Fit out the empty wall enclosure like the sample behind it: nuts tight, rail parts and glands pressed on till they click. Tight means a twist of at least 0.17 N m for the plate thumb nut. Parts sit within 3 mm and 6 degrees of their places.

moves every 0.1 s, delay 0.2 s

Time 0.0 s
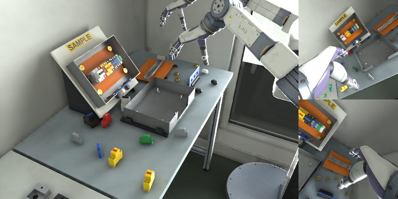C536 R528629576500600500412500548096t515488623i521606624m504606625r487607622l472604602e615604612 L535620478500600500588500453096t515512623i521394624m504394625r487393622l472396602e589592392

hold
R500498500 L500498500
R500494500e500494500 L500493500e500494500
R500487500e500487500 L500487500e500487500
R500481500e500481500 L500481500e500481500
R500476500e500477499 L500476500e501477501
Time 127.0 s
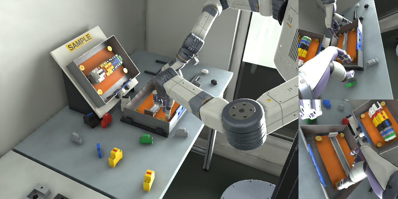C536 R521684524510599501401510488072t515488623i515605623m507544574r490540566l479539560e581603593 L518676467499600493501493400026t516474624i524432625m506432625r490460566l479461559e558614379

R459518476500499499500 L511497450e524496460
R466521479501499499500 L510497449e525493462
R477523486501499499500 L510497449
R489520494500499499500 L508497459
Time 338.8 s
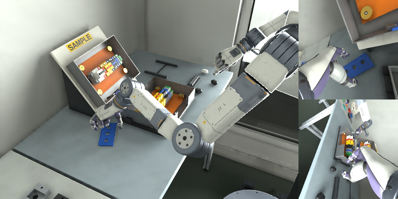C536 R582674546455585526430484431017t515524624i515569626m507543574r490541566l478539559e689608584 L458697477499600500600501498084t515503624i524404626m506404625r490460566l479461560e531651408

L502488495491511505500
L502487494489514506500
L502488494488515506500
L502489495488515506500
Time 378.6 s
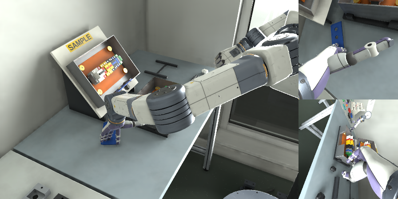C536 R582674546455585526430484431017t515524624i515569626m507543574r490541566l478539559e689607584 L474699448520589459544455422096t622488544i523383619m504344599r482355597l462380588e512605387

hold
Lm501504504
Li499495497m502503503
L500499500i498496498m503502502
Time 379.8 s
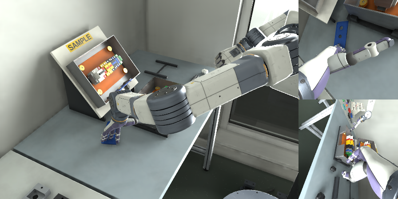C536 R582674546455585526430484431017t515524624i515569626m507543574r490541566l478539559e689607584 L477698451525590464558456431096t622488544i520382618m508348604r482355597l462380588e512605387

L502503502i501500500m499498497
Li499499500
Li498498499
L499501500i498500500m499497497
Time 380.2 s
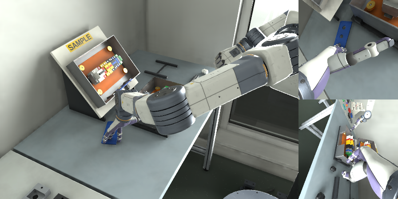C536 R582674546455585526430484431017t515524624i515569626m507543574r490541566l478539559e689607584 L479699453528591468568458440096t622488544i525382619m505345601r482355597l462380588e512606387

Li499500500
Li500497498m499498497
Li500497498m500501500
Lm500503503
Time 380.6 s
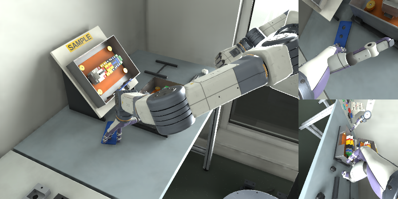C536 R582674546455585526430484431017t515524624i515569626m507543574r490541566l478539559e689607584 L479700453528591468567458439096t622488544i523381618m504344598r482355597l462380588e512606387

Lm500503504
hold
Lm501502503
Li499497498m501503504
Lm501504504
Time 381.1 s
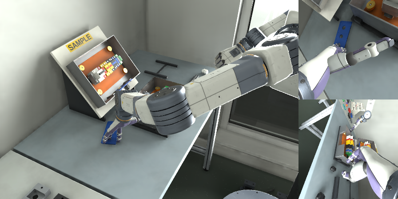C536 R582674546455585526430484431017t515524624i515569626m507543574r490541566l478539559e689607584 L479700453528591468567458439096t622488544i523381618m504346601r482355597l462380588e512606387

Li500497498m501502502
Lm500500499
L501501499m500501500
Li501497498m499501501
hold
L500500500m498502503
L500496500
L500492502m498502503
L502492513500497498500i500497498
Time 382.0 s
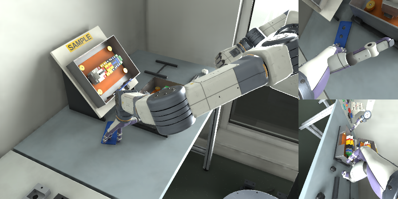C536 R582674546455585526430484431017t515524624i515569626m507543574r490541566l478539559e689607584 L479699453528591468567458439096t622488544i523382619m504347602r482355597l462380588e512606387

L504494525500493496500m501499499e492501518
L505495532500491495500
L504495531500492496500i500497498m501499498
L503497519500495498500
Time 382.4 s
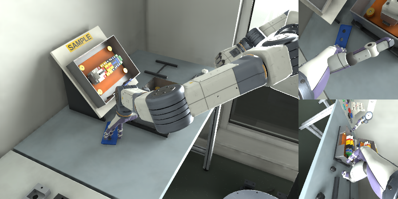C536 R582674546455585526430484431017t515524624i515569626m507543574r490541566l478539559e689608584 L481697458532590470569456442096t622488544i523383619m503348604r482355597l462380588e510606390

hold
Li500497498
hold
hold
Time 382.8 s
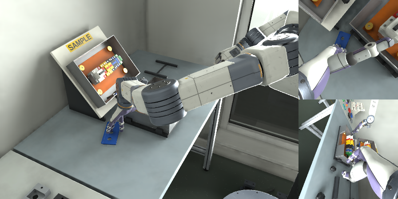C536 R582674546455585526430484431017t515524624i515569626m507543574r490541566l478539559e689608584 L482695467538588472572453448096t622488544i523384619m504347602r482355597l462380588e508607396

Li502497498
hold
hold
hold
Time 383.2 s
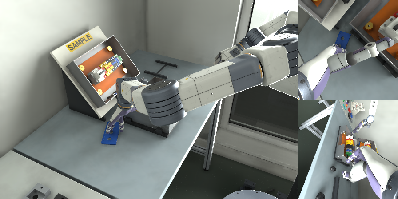C536 R582674546455585526430484431017t515524624i515569626m507543574r490541566l478539559e689608584 L482695466538589473572453448096t622488544i524385620m504347602r482355597l462380588e508607396

Li500497498
hold
hold
Li500497498
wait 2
Lt499493503i500497498
hold
Lt499493503
Lt498493503i501497498
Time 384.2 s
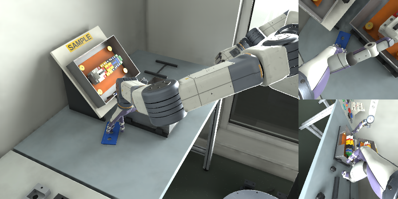C536 R582674546455585526430484431017t515524624i515569626m507543574r490541566l478539559e689608584 L482695466538589473572453448096t622486545i524387621m504347602r482355597l462380588e508607396

Lt498493503
Lt498494502
Lt499494500
Lt499494498i500497498
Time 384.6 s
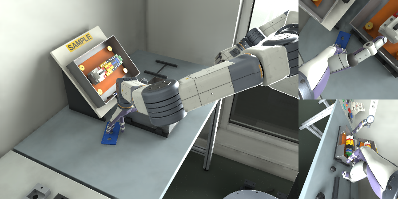C536 R582674546455585526430484431017t515524624i515569626m507543574r490541566l478539559e689608584 L482695466538589473572453448093t620476549i524388622m504347602r482355597l462380588e508607396

Lt500495495
Lt500496494
Lt500497494
Lt500498496
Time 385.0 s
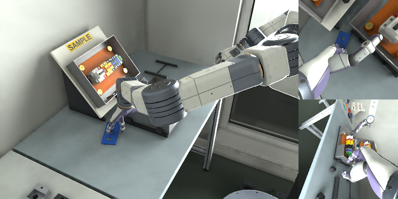C536 R582674546455585526430484431017t515524624i515569626m507543574r490541566l478539559e689608584 L482695466538589473572453448085t619468546i524389622m504347602r482355597l462380588e508607396

Lt497486505i501484490l499497497
Lt483462518i503470478
Lt462445526i503474480
Lt442446524
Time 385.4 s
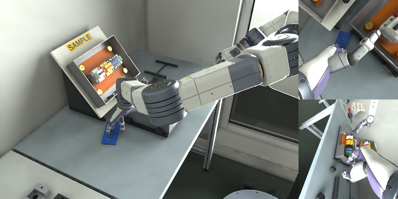C536 R582674546455585526430484431017t515524624i515569626m507543574r490541566l478539559e689608584 L482695466538589473572453448079t618458546i524381618m504347602r482355597l461378586e509607396

Li501494494
Lt473486506i500493492
Lt489495501i500495494
Lt495499501i500497496
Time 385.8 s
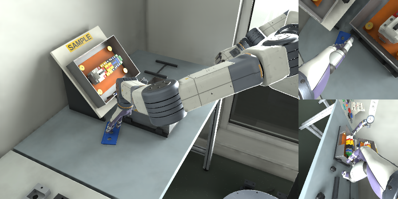C536 R582674546455585526430484431017t515524624i515569626m507543574r490541566l478539559e689608584 L482695466538588472572453448031t567401573i527362603m504347602r482355597l461377585e508607396

Lt497499500i500500499
Lt499500500i500500499
L500502500i500500499
L500504501i501496495
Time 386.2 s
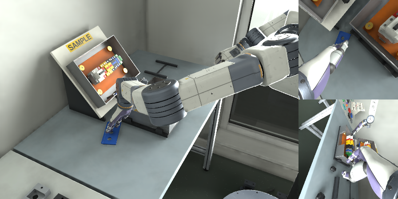C536 R582674546455585526430484431017t515524624i515569626m507543574r490541566l478539559e689608584 L482695466538589473572453448027t555396574i526360602m504347602r482355597l461377585e508607396

L499505501
L499504500
L500505500i500496495
L500505500
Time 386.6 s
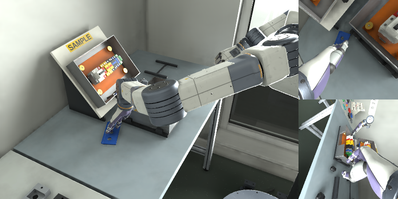C536 R582674546455585526430484431017t515524624i515569626m507543574r490541566l478539559e689608584 L482697467538588472572453448027t555396574i526360602m504347602r482355597l461377585e508608397

L497504501
L495501501
L494500501m501500500
L494500501
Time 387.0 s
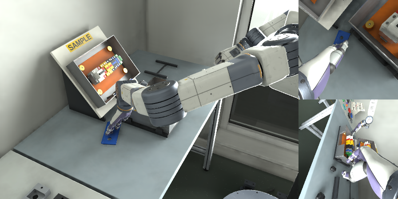C536 R582674546455585526430484431017t515524624i515569626m507543574r490541566l478539559e689608584 L481699467538588472571453448028t555396574i526359601m504347602r482355597l461377585e508609397

L496500501
L498500500m499500500
hold
hold
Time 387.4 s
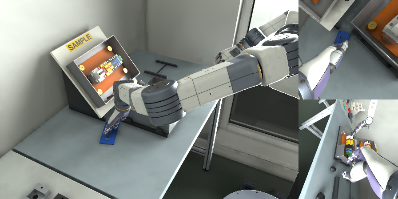C536 R582674546455585526430484431017t515524624i515569626m507543574r490541566l478539559e689608584 L479698467538589473571453448028t555396574i526359601m505348603r482355597l461377585e508609398

L499497507499496496500
L498494515498493492500
L499493520498492491500
L500494522498493493500
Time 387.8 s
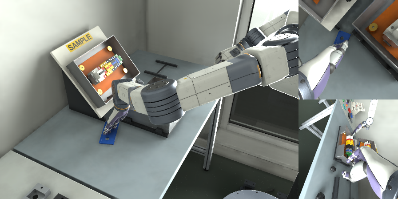C536 R582674546455585526430484431017t515524624i515569626m507543574r490541566l478539559e689608584 L479697470544586474571449452028t555396574i526359601m503348603r482355597l461377585e507609402

L501495522498494494500
L501495522498494494500m502499500
L501496521498493495500
L501497520498493496500m502499499
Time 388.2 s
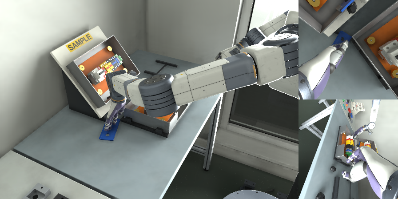C536 R582674546455585526430484431017t515524624i515569626m507543574r490541566l478539559e689608584 L480695479554580476570441461028t555396574i526359600m503347602r482355597l461377585e506611412

L501498518498493497500
L501499517499494498500m501498497
L503501516500496501500m502499498
L505504514501498505500m502500500
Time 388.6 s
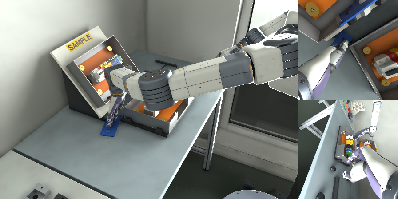C536 R582674546455585526430484431017t515524624i515569626m507543574r490541566l478539559e689608584 L481693487560577480571437470028t555396574i526359600m504346602r482355597l461377585e506613420

L505505512502500507500e499498503
L505505511502500507500
L503503508
hold
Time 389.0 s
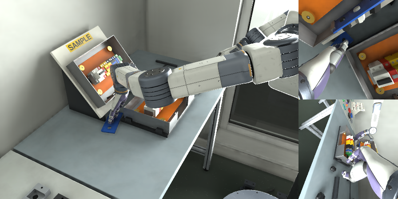C536 R582674546455585526430484431017t515524624i515569626m507543574r490541566l478539559e689607584 L482695492555582482576442470028t555396574i526359600m505347602r482355597l461377585e506612421

hold
Lm500499499
L500501500
L501502504501501502500
L502503509502501503500m500499498
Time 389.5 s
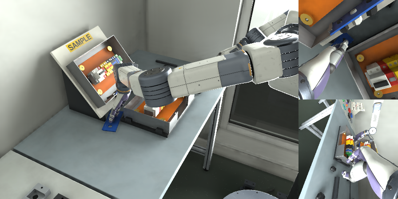C536 R582674546455585526430484431017t515524624i515569626m507543574r490541566l478539559e689607584 L483696493553583483578444470028t555396574i526359600m505347602r482355597l461377585e506612422

L502503512502500504500
L501503512502500504500
L501504510502500505500
L500505508502500505500m500499500
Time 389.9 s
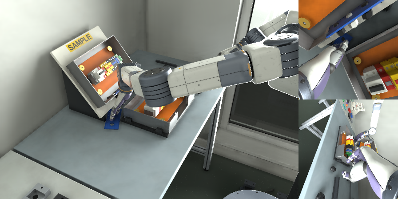C536 R582674546455585526430484431017t515524624i515569626m507543574r490541566l478539559e689607584 L483697497549586485580449469028t555396574i526359600m504347602r482355597l461377585e506613423

L500505508502500506500
L500505508503500506500
L499507509504501507500m503499499
L498509510504501508500m505496496
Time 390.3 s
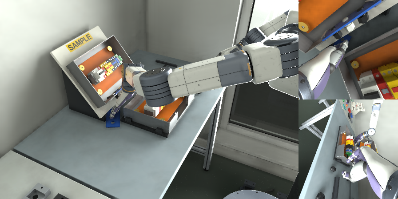C536 R582674546455585526430484431017t515524624i515569626m507543574r490541566l478539559e689607584 L483699500542590487584456468027t555396574i526359600m501349605r482355597l461377585e506614424

L498510511504501508500
L498510512504502507500m509492491
L498508510m512490490
Lm515488488
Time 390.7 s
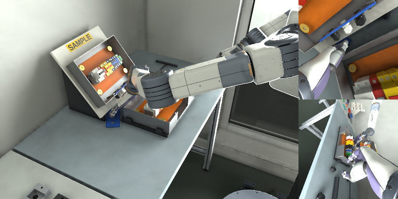C536 R582674546455585526430484431017t515524624i515569626m507543574r490541566l478539559e689607584 L483702503529595493590470468023t555396574i526359600m492357612r482355597l461377585e507616424

L497504505501504498500m518487486
Lm519486484
Li500500499m521485483
L497501502500505496500m523484481
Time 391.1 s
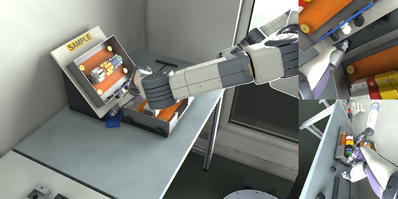C536 R582674546455585526430484431017t515524624i515569626m507543574r490541566l478539559e689607584 L483702504527596494591472468023t555396574i526359600m491358613r482355597l461377585e507616424

L498499500499505493500i500500499m524484480
L498497499499505492500i501496495m524484479
L498496499499504492500i501495494m523486480
L498495498498504492500m522488481e498493501
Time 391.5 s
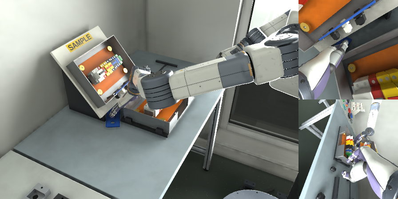C536 R582674546455585526430484431017t515524624i515569626m507543574r490541566l478539559e689607584 L483701502532594492589467469024t555396574i526361603m498353609r482355597l461377585e507615423

L499494499498505492500m522489479
L499493497498504492500m515492482
L499492496499503493500m512495485
Lm500498495
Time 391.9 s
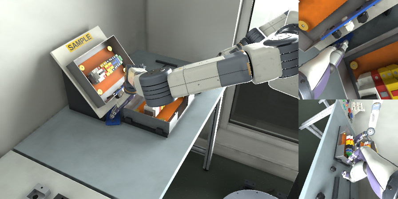C536 R582674546455585526430484431017t515524624i515569626m507543574r490541566l478539559e689607584 L483700501541591488585458469030t555396574i527359601m519344596r482355597l461377585e506614424

L498496499500501499500m496497497
Lm493497499
Lm493498500
Lm493498500
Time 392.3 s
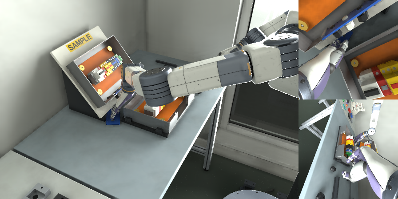C536 R582674546455585526430484431017t515524624i515569626m507543574r490541566l478539559e689607584 L484698499545588486582453468030t555396574i527359601m521343592r482355597l461377585e506613424

Lm494499500
Lm494499501
Lm494500501
Lm492501503
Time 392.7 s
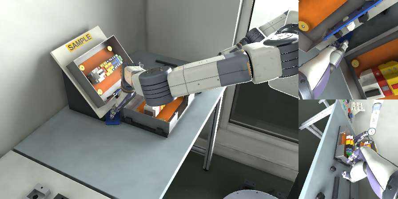C536 R582674546455585526430484431017t515524624i515569626m507543574r490541566l478539559e689607584 L483698499545588486582453468030t555396574i527359601m512342594r482355597l461377585e506613424

Lm495503505
Lm498503505
Lm500504505
Lm500502503
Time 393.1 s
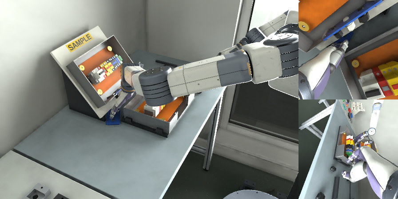C536 R582674546455585526430484431017t515524624i515569626m507543574r490541566l478539559e689607584 L483698499545588486582453468030t555396574i527359600m504343598r482355597l461377585e506613423

Lm500503504
L500500500
L499496500500500499500m500503503
L499493500499500498500m500503503
L499493497498500497500m500501501
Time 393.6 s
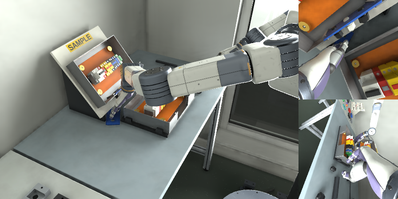C536 R582674546455585526430484431017t515524624i515569626m507543574r490541566l478539559e689607584 L483698499545588487582453468029t555396574i527359600m505346601r482355597l461377585e506613423

L499495493498500496500m500499499
L500496490499500496500
L499497489499500496500
L500497489498500496500
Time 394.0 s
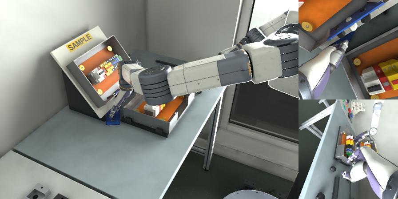C536 R582674546455585526430484431017t515524624i515569626m507543574r490541566l478539559e689607584 L483695497549586485580449469028t555396574i527359600m505347603r482355597l461377585e505612423

L500498490498500497500
L500502494
L499506498
L499505500
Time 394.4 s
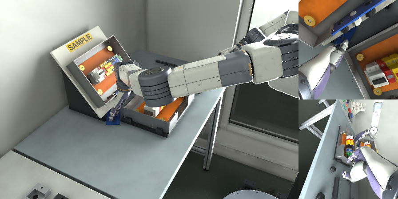C536 R582674546455585526430484431017t515524624i515569626m507543574r490541566l478539559e689607584 L483694493553583483578445470028t555396574i527359600m505347602r482355597l461377585e505611420

L500502500
hold
hold
hold
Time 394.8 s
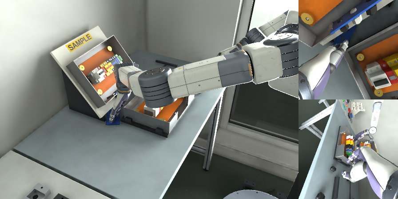C536 R582674546455585526430484431017t515524624i515569626m507543574r490541566l478539559e689607584 L483695493553583483578445470028t555396574i527359600m505347602r482355597l461377585e506612421

L500501503
L500501505500499501500
L501501506i500500499
L501500506500499501500
L501500507500499501500i500500499
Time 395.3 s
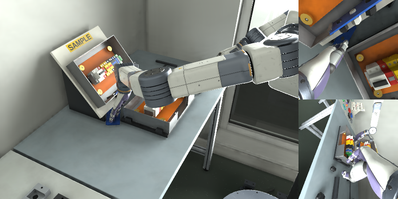C536 R582674546455585526430484431017t515524624i515569626m507543574r490541566l478539559e689607584 L483696494552584483578445471028t555396574i527359600m504347603r482355597l461377585e506612422

L500501506500499501500i500496495m501499499
L500501505500499501500
L501501506500499501500
L501501506500499502500
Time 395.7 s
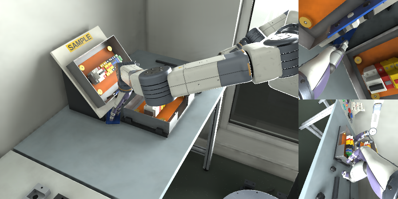C536 R582674546455585526430484431017t515524624i515569626m507543574r490541566l478539559e689607584 L483696496551584484579446472027t555396574i526361602m504347602r482355597l461377585e506613424

L501501505
L500501505500500501500i501497496
L500501505500500501500
L500501505
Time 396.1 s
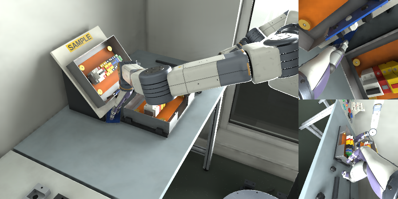C536 R582674546455585526430484431017t515524624i515569626m507543574r490541566l478539559e689607584 L484696498550585485581448473028t555396574i526360601m504346602r482355597l461377585e506613425

L500501504500500502500i500497496
L501501505
L501501505500500501500
L501501504500500501500
